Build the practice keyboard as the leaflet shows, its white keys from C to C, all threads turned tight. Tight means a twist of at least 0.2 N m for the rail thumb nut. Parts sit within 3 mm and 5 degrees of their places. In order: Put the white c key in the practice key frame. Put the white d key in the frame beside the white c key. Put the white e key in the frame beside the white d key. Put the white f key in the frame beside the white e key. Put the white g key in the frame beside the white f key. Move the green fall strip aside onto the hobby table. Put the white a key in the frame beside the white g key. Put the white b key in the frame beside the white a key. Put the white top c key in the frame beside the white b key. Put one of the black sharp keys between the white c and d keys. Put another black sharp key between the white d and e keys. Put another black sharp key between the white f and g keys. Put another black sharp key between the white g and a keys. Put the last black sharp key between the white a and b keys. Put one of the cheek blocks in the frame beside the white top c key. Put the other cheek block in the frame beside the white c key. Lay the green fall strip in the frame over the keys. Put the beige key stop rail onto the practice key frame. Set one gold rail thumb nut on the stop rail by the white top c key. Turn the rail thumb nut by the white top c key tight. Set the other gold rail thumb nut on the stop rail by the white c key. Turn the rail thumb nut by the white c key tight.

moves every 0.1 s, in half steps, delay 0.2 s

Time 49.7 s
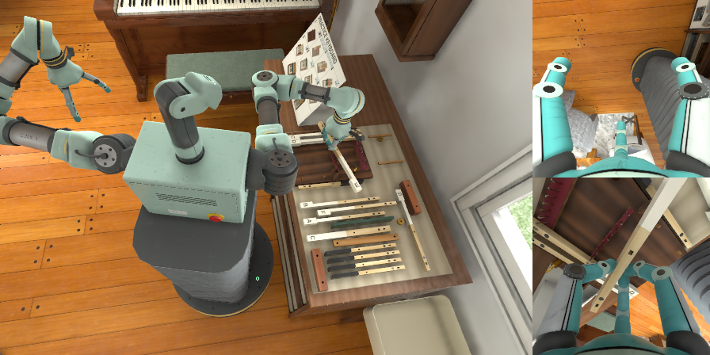C562 R575735416501600499404501471007t500484645i506507642m496507642e509687437 L356696426500600500583500556142t500582647i571459647m429459647e319668375

R528500529500596500500
R530500530500596500500
R530500530500596500500
R530500530499594499500
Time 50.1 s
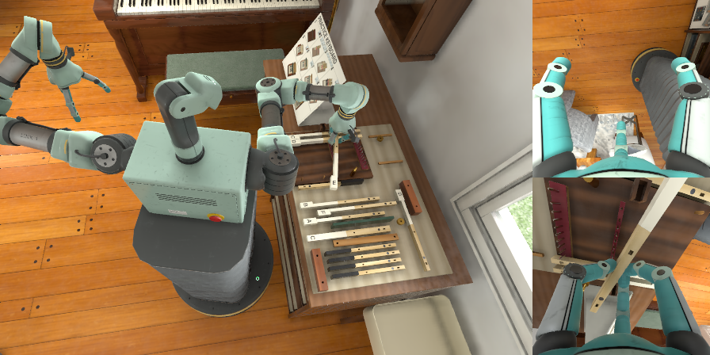C562 R580736421501600498402501522007t500484645i506507642m496507642e513693436 L356696426500600500583500556142t500582647i571459647m429459647e319668375

R528500529499594499500e532528492
R528500529500594500500e528512496
R528500529500596500500e527498500
R527502527500596500500e526490502
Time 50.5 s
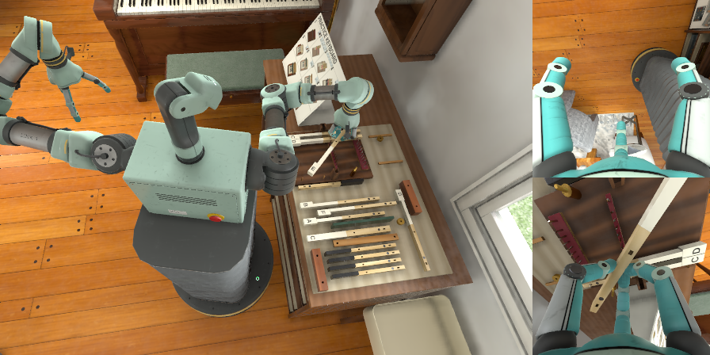C562 R584736426500600497425502567007t500484645i506507642m496507642e518699435 L356696426500600500583500556142t500582647i571459647m429459647e319668375

R525506526500594500500e521496501
R521522522500578500500e521512495
R518540519500560500500e515530489
R513560512500536500500
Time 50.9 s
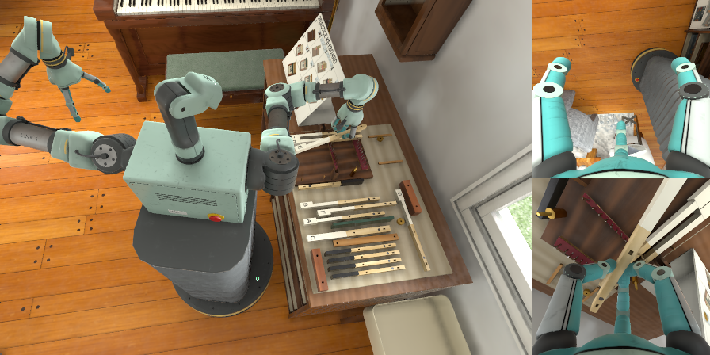C562 R588737431498600497467502595007t500484645i506507642m496507642e522698435 L356696426500600500583500556142t500582647i571459647m429459647e319668375

R509570505
R504556501
hold
R501512499
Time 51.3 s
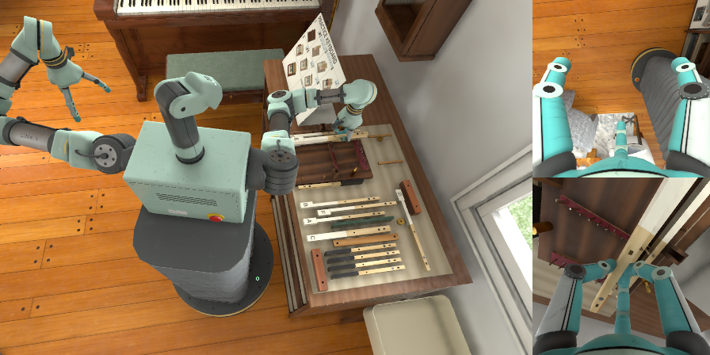C562 R590746433498600497487502599007t500484645i506507642m496507642e524704433 L356696426500600500583500556142t500582647i571459647m429459647e319668375

hold
hold
hold
hold
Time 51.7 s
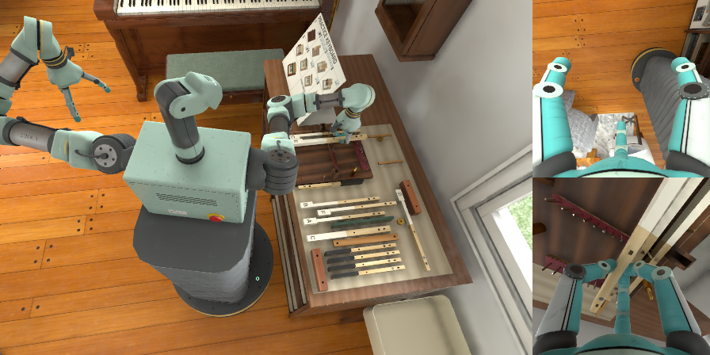C562 R590749433498600498488502599007t500484645i506507642m496507642e524708431 L356696426500600500583500556142t500582647i571459647m429459647e319668375

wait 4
R503500497500502503500
R503502497
R503506497
R503510497
R503516497501500501500
R501520496
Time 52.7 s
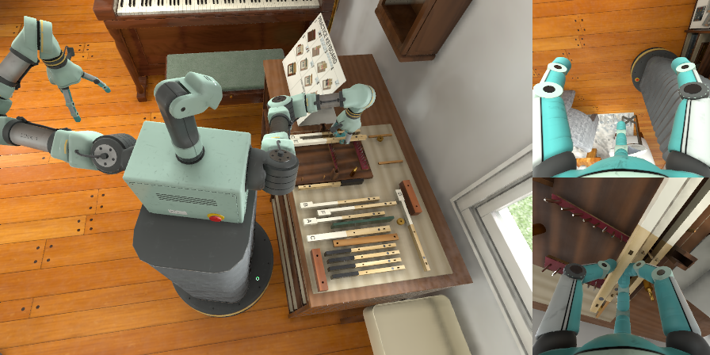C562 R590749433497600498488502599007t500484645i506507642m496507642e524708431 L356696426500600500583500556142t500582647i571459647m429459647e319668375

R500524497501498499500
R500518497
hold
R501502499500500500500
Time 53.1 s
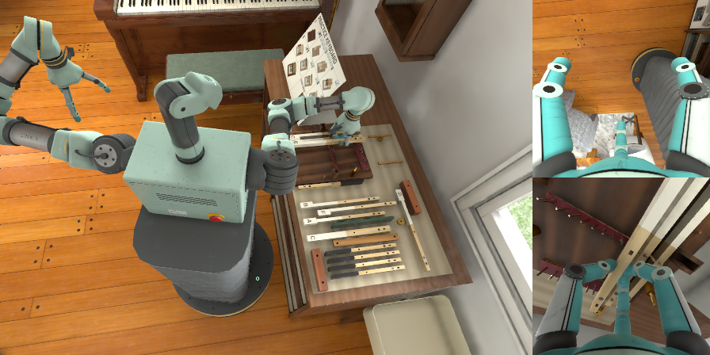C562 R590753433497600498488501599007t500484645i506507642m496507642e524712429 L356696426500600500583500556142t500582647i571459647m429459647e319668375

R501500499500502500500
hold
hold
hold
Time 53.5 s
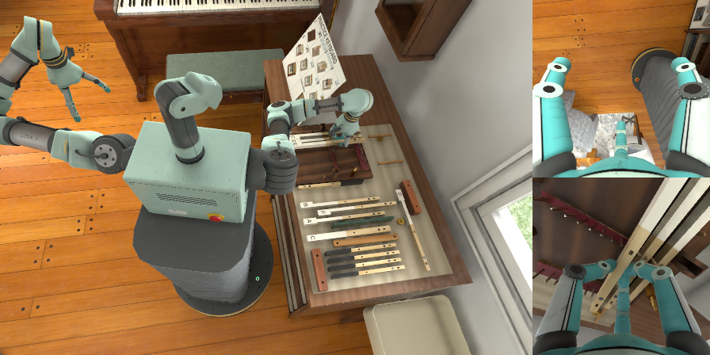C562 R590754433498600498488502599007t500484645i506507642m496507642e524713429 L356696426500600500583500556142t500582647i571459647m429459647e319668375

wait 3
R500498500
hold
hold
R501498499
hold
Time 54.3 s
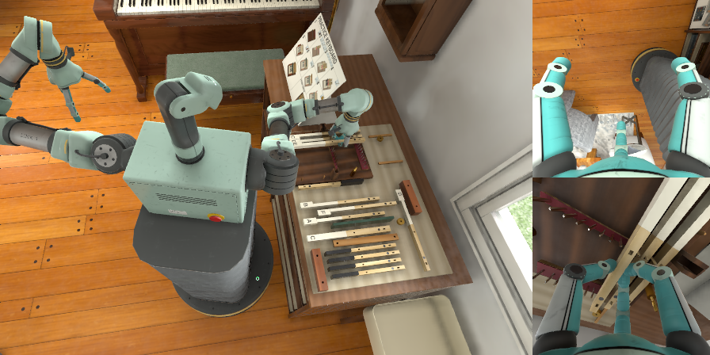C562 R590754433498600498489502599007t500484645i506507642m496507642e524713429 L356696426500600500583500556142t500582647i571459647m429459647e319668375

hold
Rt500512494i489492492m511491492
Rt500501500i499500500m501500500
Rt500499500i501501500m499501500
Rt500498500i502501500m498501500
Rt500499499
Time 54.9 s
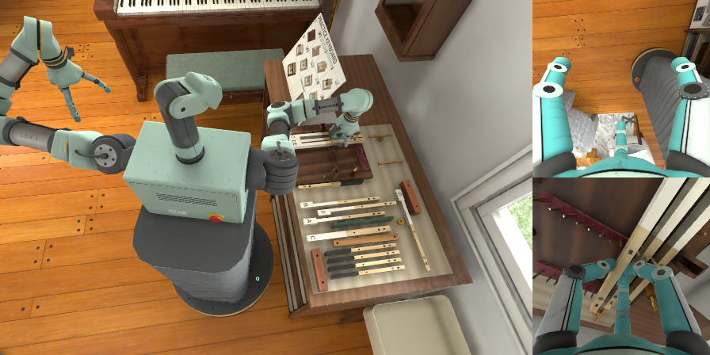C562 R590754433498600498489502599009t500483646i507508642m495508643e524713429 L356696426500600500583500556142t500582647i571459647m429459647e319668375

hold
Ri502501500m497501500
Rt500499501i505501502m493502502
Rt500498501i507502503m491502503
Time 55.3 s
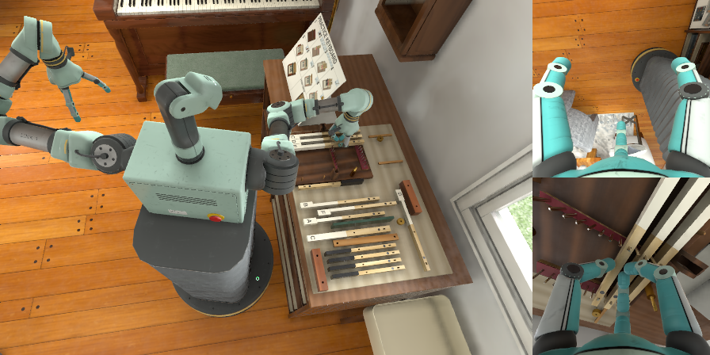C562 R590754433498600498489502599013t500481645i509509642m493509642e524713429 L356696426500600500583500556142t500582647i571459647m429459647e319668375

Rt500498501i507502503m492501503
Rt500498501i505501502m494501502
Ri504501502
hold
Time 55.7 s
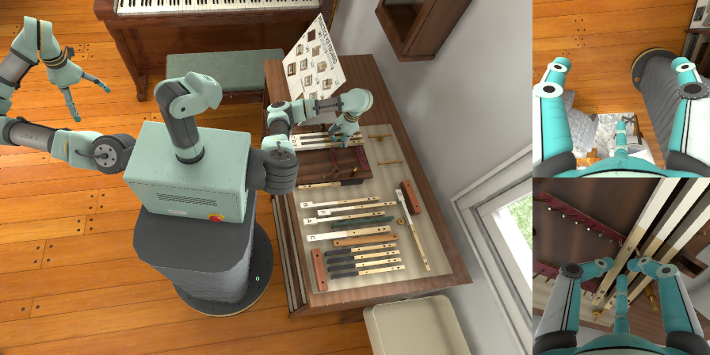C562 R590754433498600498489502599023t500480646i516510645m484510645e524713429 L356696426500600500583500556142t500582647i571459647m429459647e319668375

R503476497m499500501
R503438494
R510412477t500501500i498499500m501499500
R520412445t500506498i492495497m507496497
R532436412t500502499i497498499m503498499
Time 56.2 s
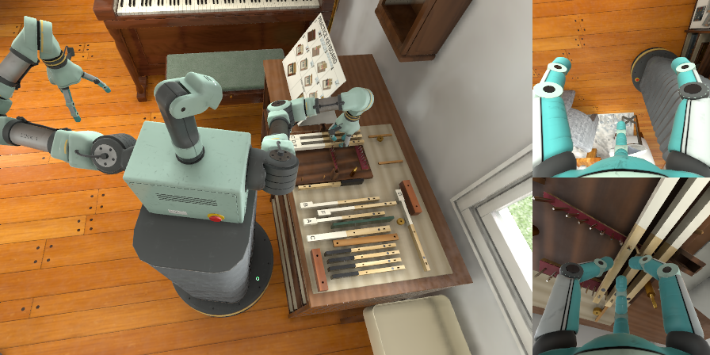C562 R590749433498600498489501599027t500478646i519511647m482511646e524707431 L357696426500600500583500556142t500582647i571459647m429459647e319668375

R541464388500498500500t500506498i493496497m507496497
R545484375t500498502i503502502m497501502
R546496371t500498502
R547502369501498499500
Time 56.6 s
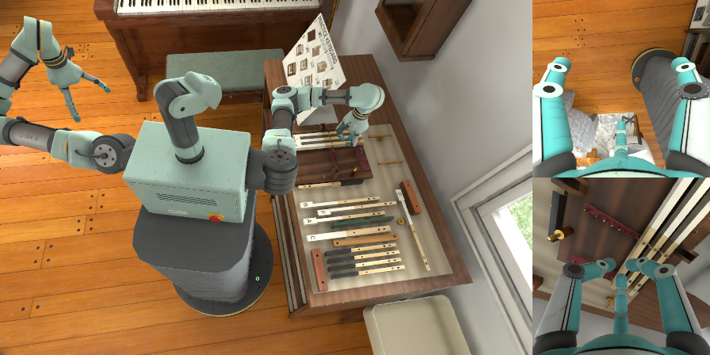C562 R594740423498600499488501599017t500483645i513508645m486508645e529699434 L356696426500600500583500556142t500582647i571459647m429459647e319668375

R547508369t500499500
R546516371
R546524371
R546532374
